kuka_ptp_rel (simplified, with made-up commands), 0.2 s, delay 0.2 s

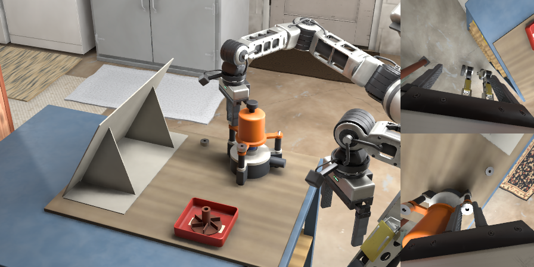R joints 121 66 -114 95 -78 94 25, 440 -374 143, 1 0 -100, 3 -100 0, 25. L joints 128 44 -108 96 117 -97 49, 434 213 233, 0 0 -100, 0 -100 0, 110. Torso joints 349. Base. Camera 949 946 963, -25 -81 -52, -95 30 -1

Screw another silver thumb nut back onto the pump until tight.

R: PTP_REL {A1 0.39, A2 -0.29, A3 -0.74, A4 0.04, A5 0.20, A6 -0.32, A7 23.89}
R: GRIP(0.0)
L: PTP_REL {A1 -0.07, A2 0.10, A3 -0.05, A4 0.11, A5 -0.07, A6 0.11, A7 -0.01}
SET_torso({t1 0.9})
